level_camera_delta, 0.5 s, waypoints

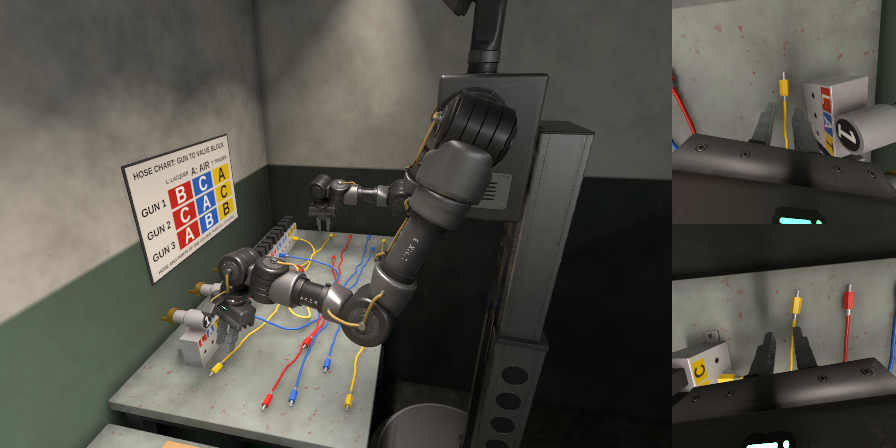R -61 593 1358, 2 95 30, 100 1 -7, 25. L -277 593 668, -27 96 -10, -78 -15 60, 25. Base. Camera 1512, -1 39 92, 100 2 0

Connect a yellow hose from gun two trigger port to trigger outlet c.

R525503534500536500500 L486503478504471500500 B501500500
